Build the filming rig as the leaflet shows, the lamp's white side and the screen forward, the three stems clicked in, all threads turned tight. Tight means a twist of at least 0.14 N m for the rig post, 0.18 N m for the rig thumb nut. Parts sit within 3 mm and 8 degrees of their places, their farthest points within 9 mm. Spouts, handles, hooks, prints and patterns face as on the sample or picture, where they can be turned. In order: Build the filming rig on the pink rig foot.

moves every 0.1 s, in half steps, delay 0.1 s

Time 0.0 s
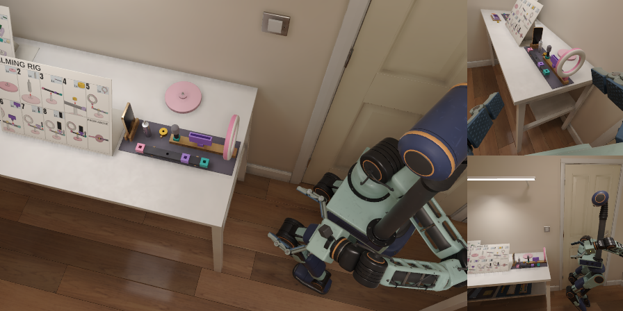C563 R543805365434537565552459575138e668819330

hold
B505501500
B517504500
B533508500
B545512500
B550513500
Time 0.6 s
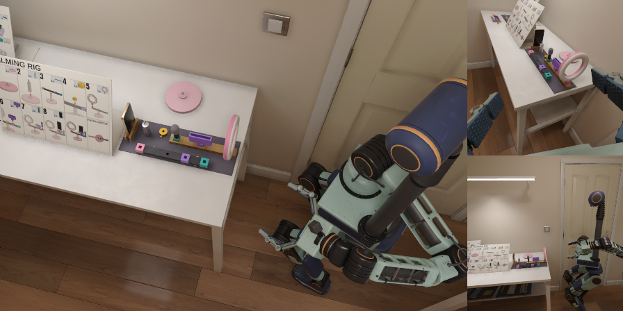C563 R532805370434537565552459575138e657820335

B549512500
B540510500
B526507500
hold
hold
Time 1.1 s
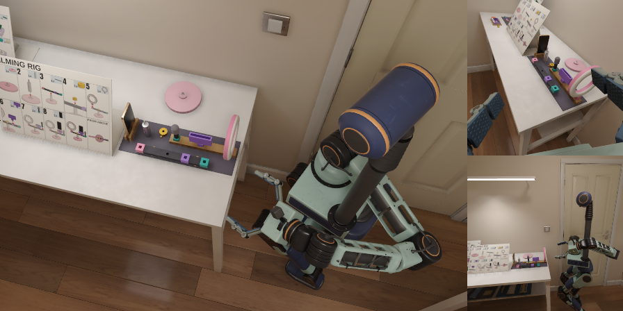C563 R514805377434537565551459575138e639819341

hold
hold
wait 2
R501502499
R503506491501502496500
R510512479504506493500e500480497
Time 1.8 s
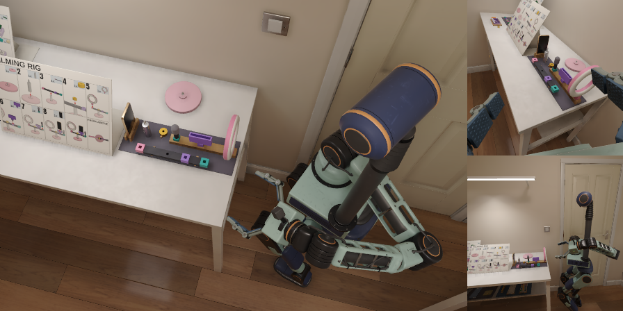C563 R515805376434537565552459575138e640820341

R515520464505510489500e500466494
R525524451508510486500e501456496
R531524439512512484500e501448496
R543518427515514487500e499436496
R549508417515512490500
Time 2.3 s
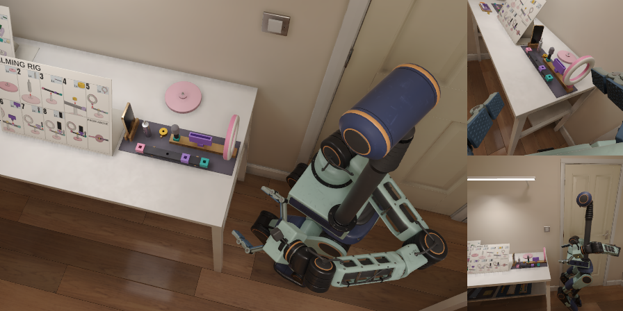C563 R520810365444538573552448568138e640811340

R558496408515508495500
R566484403514506503500
R572470400511502508500
R572460405507498513500
R569452414503496514500
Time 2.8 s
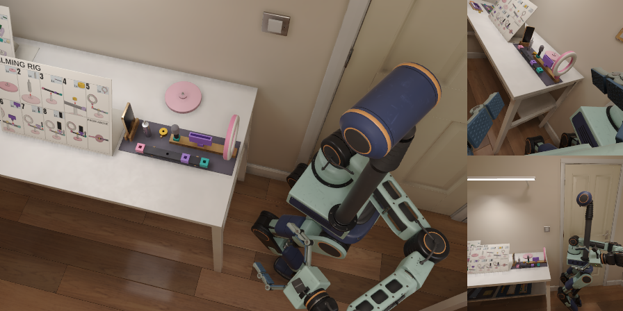C563 R538806337448527581557440556138e639805339

R565448427499494516500e500362517
R558448440496494516500e484298529
R553448451493492516500e481348529
R538462467493494510500e490442516
R518484484497498506500e497488503
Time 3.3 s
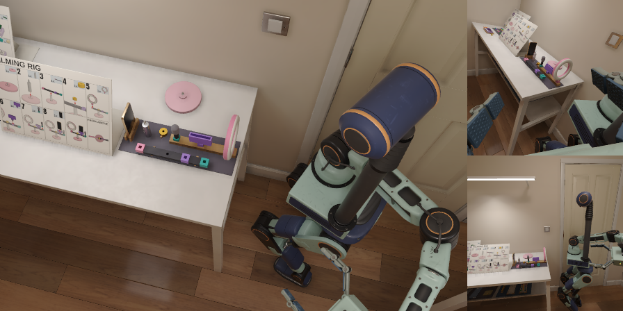C563 R553794321441521578561449560138e637777344

hold
hold
hold
hold
E503500
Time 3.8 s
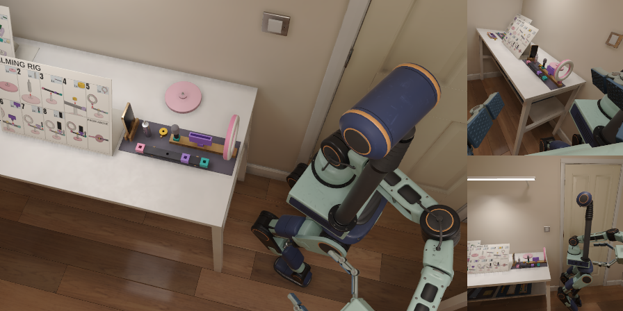C563 R555792319439521577562451562138e636775344

E519500
E545500
E577500
E608500
E633500
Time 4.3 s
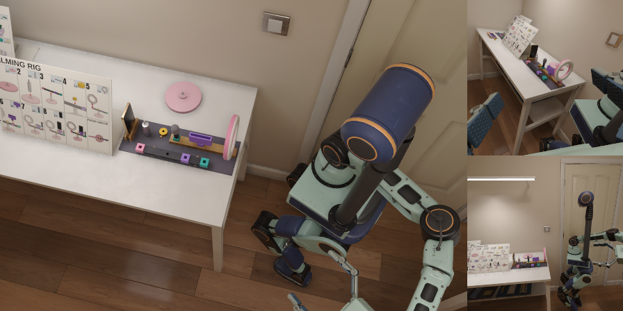C563 R555792319440521577562451562138e636776344

E649500
E655500
E652500
E639500
E617500
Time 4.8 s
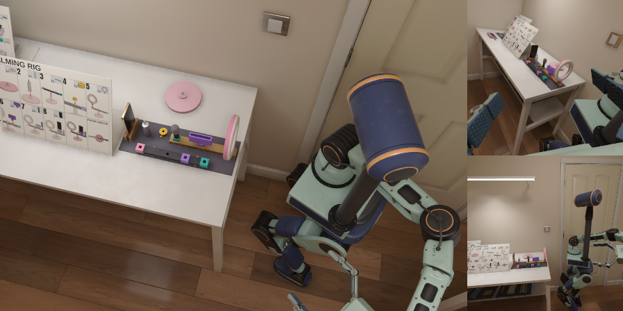C563 R555792319440521577562451562138e636776344

E587500
E553500
hold
hold
hold
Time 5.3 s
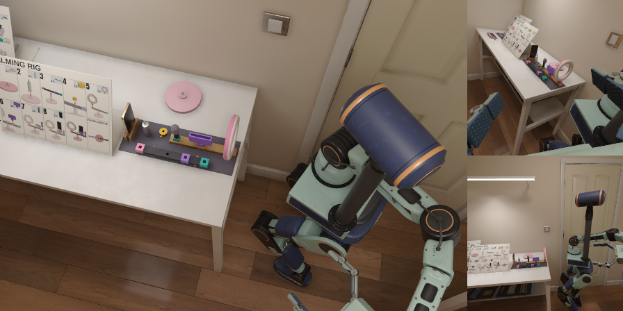C563 R555792319440521577562451562138e636776344

hold
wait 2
R503494495498498499490
R506484487498492499479
R513470477497486501500e497456519
R518456466494480501477e485426529
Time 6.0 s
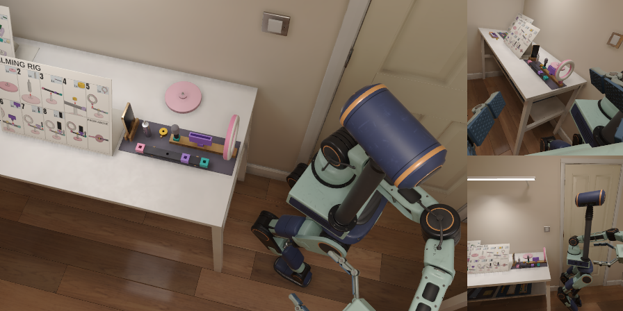C563 R555790318438521575560451564130e637774345

R523440458490474501500e476410539
R528428451487468501490e473410544
R535418449484464502500e472416549
R537412448482462502484e472426549
R541408453482462502500e473436547
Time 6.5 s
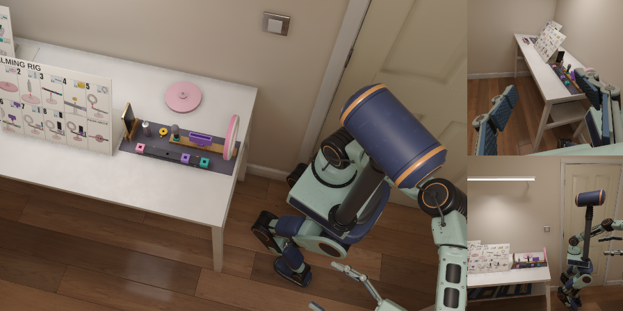C563 R563773306420527554541460582097e631752355

R543406457484462502484e475444544
R546404461484462502500e478448543
R549404466486462503485e479456542
R553406471489462502500e480462540
R557406476493462503485e483468539
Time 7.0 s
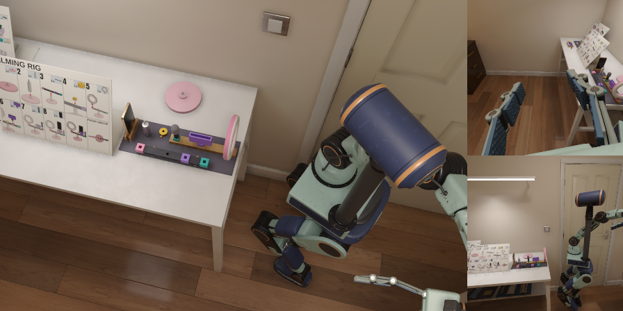C563 R577744294406532514506476597065e623735369

R561406485495462504500e484470538
R565404493496462507485e483472539
R561400502494462506500e483472539
R555400511493464503500e483474539
R547394517489466498500e482476541
